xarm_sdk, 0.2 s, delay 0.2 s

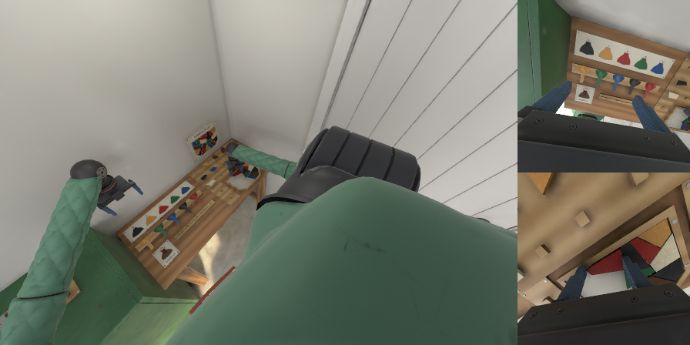R 614 -557 19, 0 0 -100, -39 -92 0, 66. L 763 -35 262, 0 0 -100, 0 -100 0, 110. Base. Camera 106 -67 930, 34 -50 -80, -83 -57 0
right.set_servo_cartesian([614.5, -557.3, 19.0, -179.9, 0.2, -22.7])
right.set_gripper_position(508)
left.set_servo_cartesian([762.9, -35.4, 261.9, -179.9, 0.1, 0.0])
left.set_gripper_position(850)
base.move(0.0, 0.0, 0.0)

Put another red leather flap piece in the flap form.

right.set_servo_cartesian([616.0, -558.9, 19.1, -179.9, 0.1, -22.7])
right.set_gripper_position(491)
left.set_servo_cartesian([762.9, -35.5, 262.0, -179.8, 0.1, 0.0])
